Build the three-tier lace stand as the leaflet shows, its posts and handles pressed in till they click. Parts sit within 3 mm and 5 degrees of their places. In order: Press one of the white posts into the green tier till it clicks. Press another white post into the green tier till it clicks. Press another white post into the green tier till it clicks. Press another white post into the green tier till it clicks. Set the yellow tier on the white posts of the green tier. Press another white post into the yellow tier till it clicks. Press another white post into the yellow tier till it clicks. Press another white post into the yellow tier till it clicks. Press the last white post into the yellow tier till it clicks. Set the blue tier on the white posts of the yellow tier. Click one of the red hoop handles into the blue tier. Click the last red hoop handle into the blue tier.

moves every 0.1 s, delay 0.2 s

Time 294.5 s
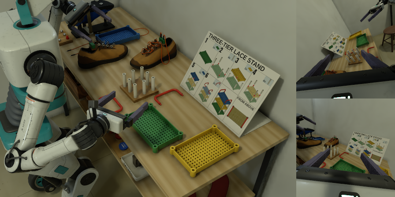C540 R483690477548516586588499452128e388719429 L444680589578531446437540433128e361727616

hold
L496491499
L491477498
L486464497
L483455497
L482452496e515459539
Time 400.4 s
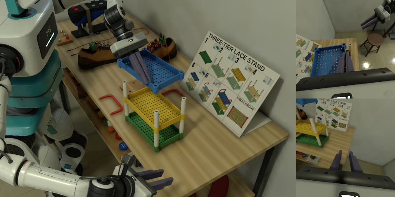C540 R513707402564553556566500425030e399660384 L500678476540575447421500439003e461626583

L502514496
hold
L501500501500500500500
hold
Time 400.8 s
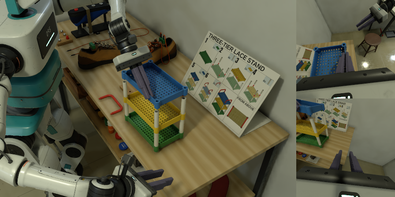C540 R513707402564553556566500425030e399660384 L501684469538574445418500443003e462630580

L500500501
L499503501
L498506501501501499500
L499508501
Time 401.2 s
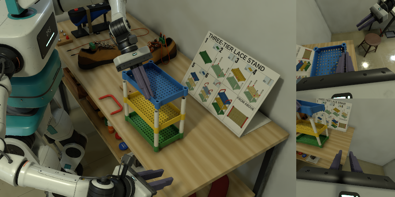C540 R513707402564553556566500425030e399660384 L501684469538574445418500443003e462630580

L500508501
L500508500
L500507500
L500504500
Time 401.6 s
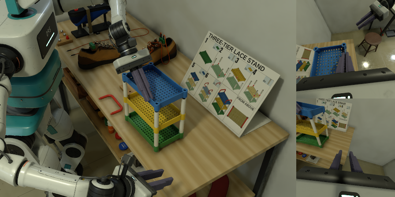C540 R513707402564553556566500425030e399660384 L500687469538574445418501443003e462632580

hold
hold
L500500500
hold
hold
hold
L500500500500500500527
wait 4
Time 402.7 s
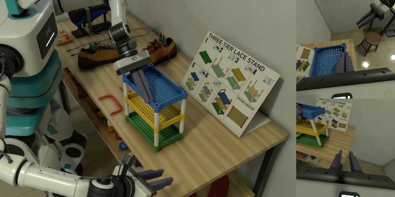C540 R513707402564553556566500425030e399660384 L500688469538574445418501443003e463632580

hold
hold
hold
L498485503
L498470507500501500496
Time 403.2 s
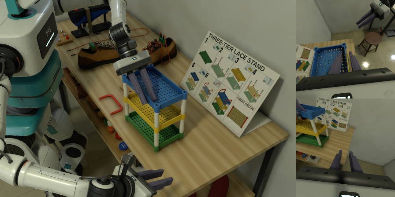C540 R513707402564553556566500425030e399660384 L500688469538574445418501443030e463632580

L505471518503506500500
L514480529507512499500
L519489534508516499500
L520494535508517499500
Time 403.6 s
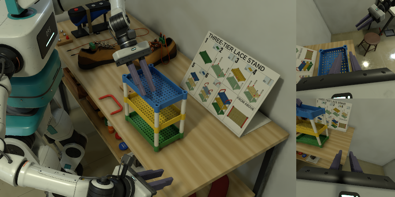C540 R513707402564552556566500425030e399660384 L502678475535576445414503449027e461628586

L520498536509517498500
L520499536509517498500
L519500535509517498500
L518502535509517498500
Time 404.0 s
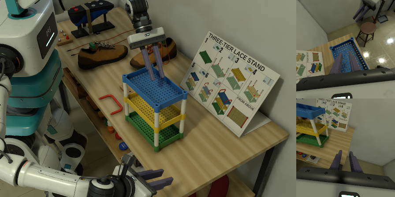C540 R513707402564552556566500425030e399660384 L511675490524582448404510473026e461631592

L515506536509516498500
L513509536509516498500
L510514536509517498500
L507519535509517498500
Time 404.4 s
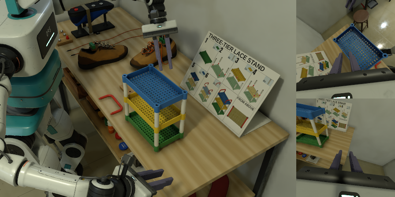C540 R513707402564553556566500425030e399660384 L518677506514588454401515499026e461632593

L504525534510516498500
L501528532510516498500
L500531529509517498500
L500533528509517498500
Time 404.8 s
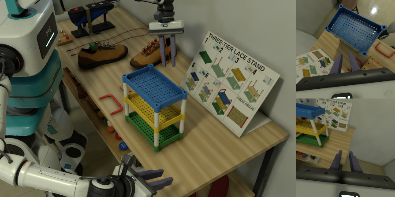C540 R513707402564553556566500425030e399660384 L521686521506593464405516526026e461636595

L499534526509516498500
L498535525509516498500
L498536524509517498500
L498537523509517498500
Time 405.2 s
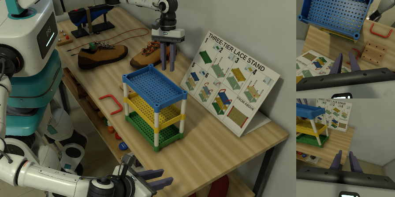C540 R513707402564553556566500425030e399660384 L520701533501597476415514551026e461641597

L499537523509516499500
L499537523509516499500
L499539522508516498500
L498541521508515498500
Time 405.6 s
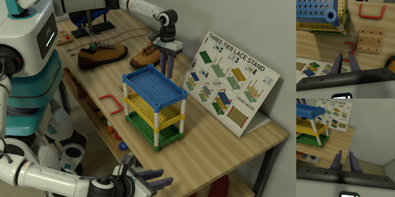C540 R513707402564553556566500425030e399660384 L520717544499599489431507572026e461647597

L499537515506511499500
L500529508503506499500
L500516503
hold
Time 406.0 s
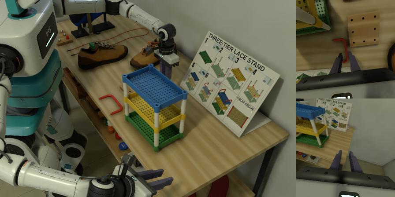C540 R513707402564553556566500425030e399660384 L519734551500600499447501585026e461653598

L500499500501500500500
hold
L500500500500500500500
L500500500
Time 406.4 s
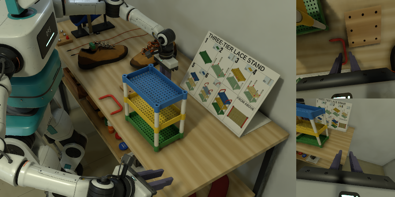C540 R513707402564553556566500425030e399660384 L519736552500600500448500585026e461654597

hold
hold
hold
L500512498
L500523497
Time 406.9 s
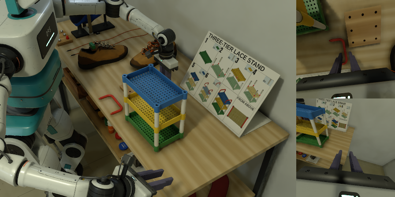C540 R513707402564553556566500425030e399660384 L519736552500600500448500585026e461654597

L500524498
L500518499
L500510500
L500504500
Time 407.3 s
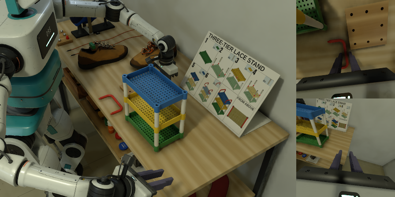C540 R513707402564553556566500425030e399660384 L519745551500600500448500585026e461659595

hold
L500501500500500500474
hold
hold
hold
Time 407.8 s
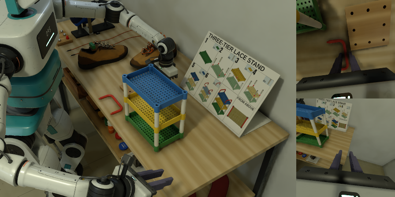C540 R513707402564552556566500425030e399660384 L519746551500600500448500585016e461659594

hold
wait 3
L500491501
L500479501e502485503
L500464498499499500500
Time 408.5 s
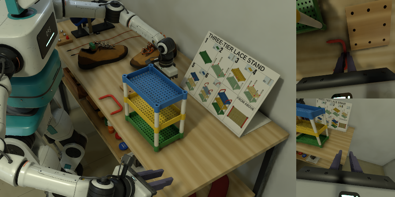C540 R513707402564553556566500425030e399660384 L519745551500600500448500585011e461658595

L500454497498497500500
L500448494497494499500
L500446492496491499500
L500445491495490499500
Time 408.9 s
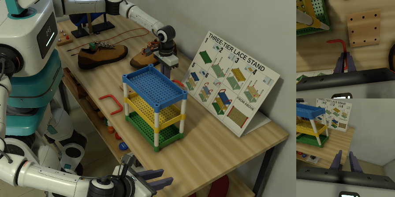C540 R513707402564552556566500425030e399660384 L519726550501600498444503582011e461648599

L500445491495490499500
L500446490495490499500
L500446490495490499500
L500446490494490499500
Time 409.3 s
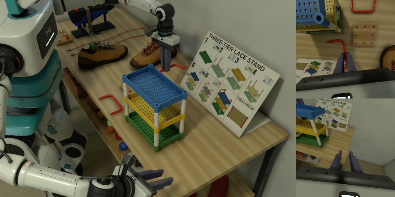C540 R513707402564552556566500425030e399660384 L519702545504599491432510572011e460638602

L501446490494489499500
L501446489494488499500
L500446486493487500500
L500450484492486500500
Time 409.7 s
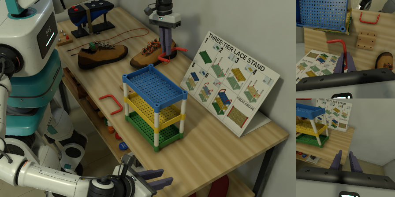C540 R513707402564553556566500425030e399660384 L519678541508598483421517559011e458628601

L501455482491485500500
L501465481490484500500
L501474480489484501500
L501483480489485502500e496494502
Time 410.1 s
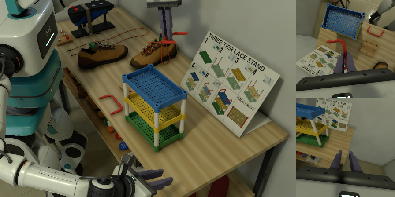C540 R513707402564552556566500425030e399660384 L519658533513595472410523536011e457621598

L500491480489485502500
L500496479489485502500
L501498479488485503500
L501499479488485504500
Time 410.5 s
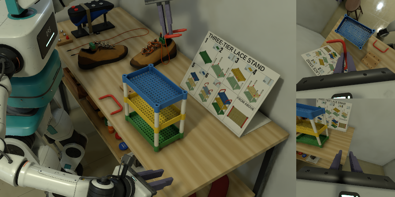C540 R513707402564553556566500425030e399660384 L519653525517591462404524513011e456619598

L500500479488486504500
L500499480488486504500
L500498480488486505500
L500499480487487506500
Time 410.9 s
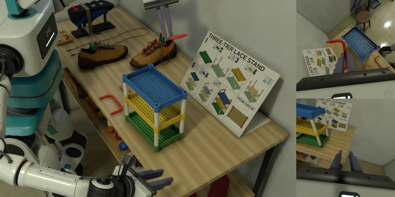C540 R513707402564553556566500425030e399660384 L520652515523583449403517485011e456622601

L501499480487487506500
L501498481487487506500
L500498482487488506500
L500498482487488506500
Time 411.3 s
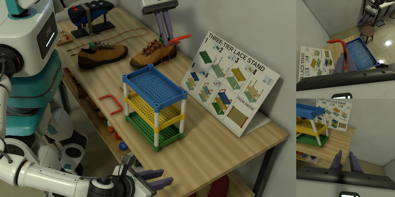C540 R513707402564553556566500425030e399660384 L520652506526575439407503463011e457625603

L500498481487488507500
L500498481487489508500
L500498481487489508500
L501498482487489508500
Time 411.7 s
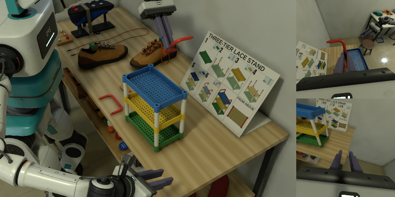C540 R513707402564553556566500425030e399660384 L520651498530565430416484448011e457628604

L500498482486490508500
L500498482486490508500
L500498483486490508500
L500498483486490509500
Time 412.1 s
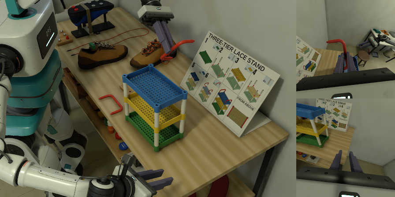C540 R513707402564553556566500425030e399660384 L520650490535554423428463441011e458631604

L501498483486491509500
L500499484486492509500
L500500485486492509500
L500502486485492509500e501500498
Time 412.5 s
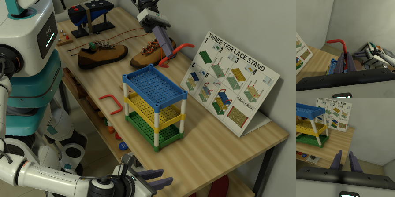C540 R513707402564553556566500425030e399660384 L520649483539542418443441442011e458633604

L501503487485492510500e501499497
L501503488485492510500e502506497
L501505489485493510500e504520497
L500507490485494510500e505532496
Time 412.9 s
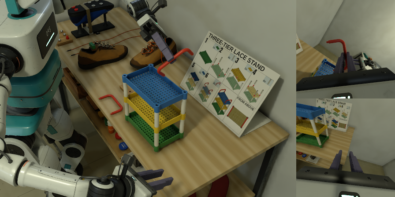C540 R513707402564553556566500425030e399660384 L520650477544530415460422452011e459634602

L501508492485493510500
L501508492485493510500
L501509493484494509500
L502510494484494509500
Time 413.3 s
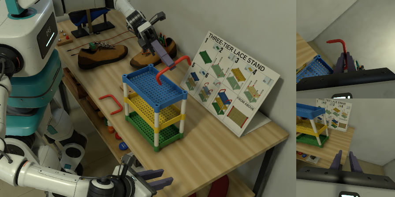C540 R513707402564553556566500425030e399660384 L520654473548518414477408468011e461652600

L502511495484495509500
L501513495485495509500
L501516495487495508500
L501520496490496506500e481545481
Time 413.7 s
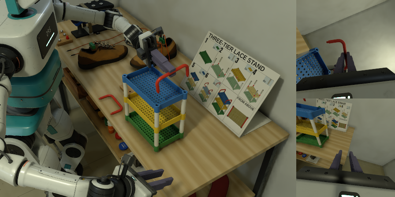C540 R513707402564553556566500425030e399660384 L521658471553506415491401487011e458670596

L501521498493497504500e481537484
L500514499e487521491
Le495507497
L500500500500500501500
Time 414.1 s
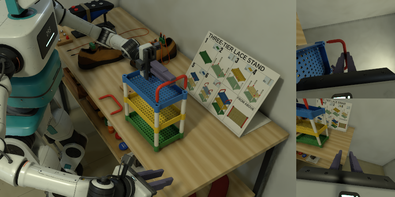C540 R513707402564553556566500425030e399660384 L521667469557500418499400500011e449690588

L500500500
hold
hold
hold
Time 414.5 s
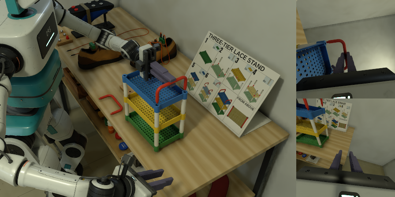C540 R513707402564553556566500425030e399660384 L521667469557500418500400500011e449691588

L500503498
L500506497500501500500
L500508498e495507497
L500508500e494510496
L499509500e494508497
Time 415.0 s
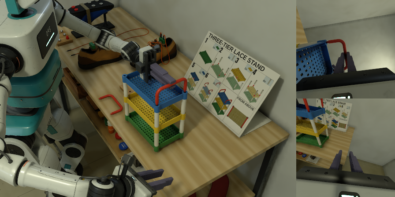C540 R513707402564553556566500425030e399660384 L521669468556500417500400500011e448692587

L500511500501500501500e495506498
L500514500502500502500
L500519500503500503500
L501524499504500504500
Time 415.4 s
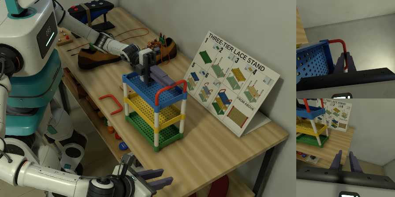C540 R513707402564552556566500425030e399660384 L521670469556499417499400501011e446695586

L501528499505500505500
L501529499
hold
hold
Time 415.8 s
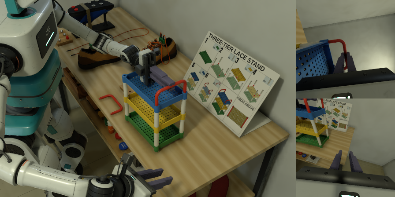C540 R513707402564552556566500425030e399660384 L520670469556497417498400502011e445695585

L502531499507500506500
L501532499
L500533499507500506500
hold
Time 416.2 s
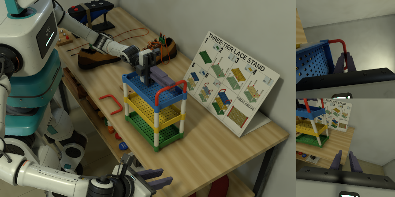C540 R513707402564552556566500425030e399660384 L521671469556497417499400503011e445695585

hold
L501523499506500505500
L501515499505500503500
L500508499503500502500
L500502499502500501515
L500501499
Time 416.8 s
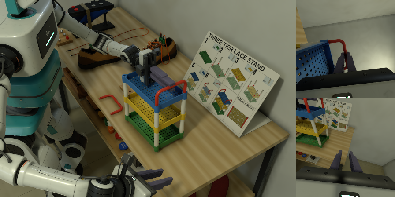C540 R513707402564552556566500425030e399660384 L521671469556498417499400502011e445696585

hold
hold
hold
hold
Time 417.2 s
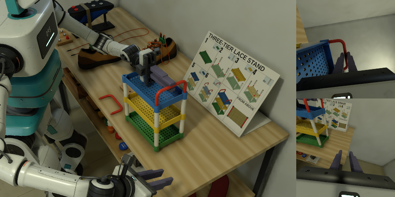C540 R513707402564553556566500425030e399660384 L521671468556500417500400501026e446695585

hold
hold
L497501505503500502500
L494502510507500505500
L491503513510500507500
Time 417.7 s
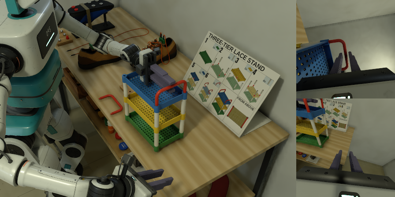C540 R513707402564553556566500425030e399660384 L521671469556501417501400500026e446695586

L490503514511500507500
L492498510508500505500
L496494506504500503500
L498495502
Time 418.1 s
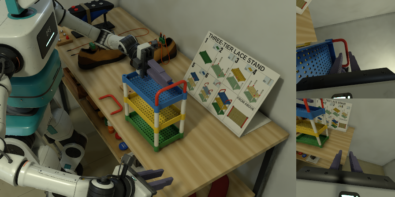C540 R513707402564552556566500425030e399660384 L517672474555517419510402486026e449690591

L499499501501500501500e503495502
L500500500
hold
hold
